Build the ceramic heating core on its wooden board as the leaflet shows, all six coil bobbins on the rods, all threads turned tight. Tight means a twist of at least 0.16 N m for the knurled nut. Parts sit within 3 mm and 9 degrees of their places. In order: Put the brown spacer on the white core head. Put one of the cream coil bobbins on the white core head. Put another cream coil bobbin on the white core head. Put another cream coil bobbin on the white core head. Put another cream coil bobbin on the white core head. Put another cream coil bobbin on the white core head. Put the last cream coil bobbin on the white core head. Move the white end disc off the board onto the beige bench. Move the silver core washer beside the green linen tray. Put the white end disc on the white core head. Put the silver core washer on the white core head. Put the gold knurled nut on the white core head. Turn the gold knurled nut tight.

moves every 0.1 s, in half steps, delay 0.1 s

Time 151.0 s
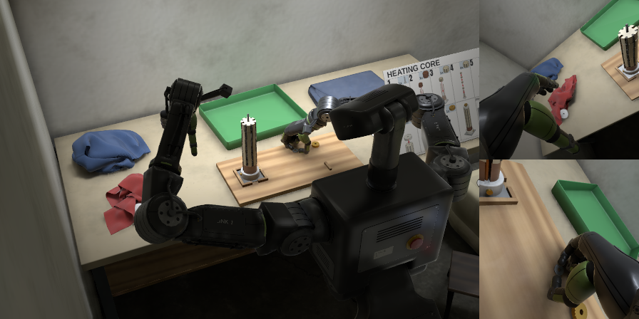C538 R534791629500600500417500555010t517526606i519558608m506543574r490540566l479539560e628733597 L456713544500600500537500407096t515512623i521394624m504394625r487393622l472396602e451696452

Ri500495500
Ri500497500
Rt500503500i500498499m500500499r500500499l500500499
Rt500504500i500498499m500500501r500500501l501500500
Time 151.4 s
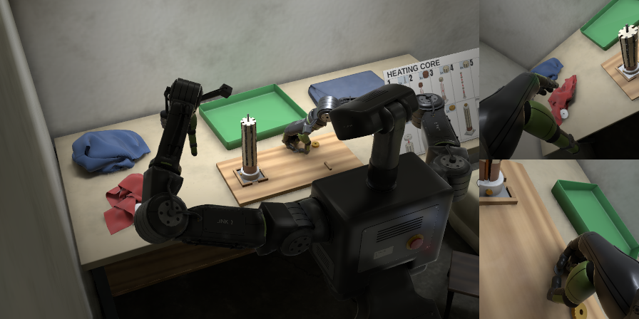C538 R534791629500600500417500555008t517526606i519553608m506543574r490540566l479539560e628733597 L456713544500600500537500407096t515512623i521394624m504394625r487393622l472396602e451696452

Rt500505500i500498500r500500501
Rt500505500r500500501
Rt500505500m500501500
Rt500505500
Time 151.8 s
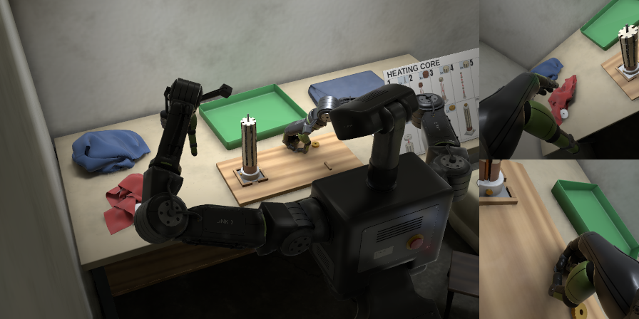C538 R534791629500600500417500555000t517532606i519551608m507543574r490540567l479539560e628733597 L456713544500600500537500407096t515512623i521394624m504394625r487393622l472396602e451696452

Rt500505500
Rt500505500
Rt500505500
Rt500505500
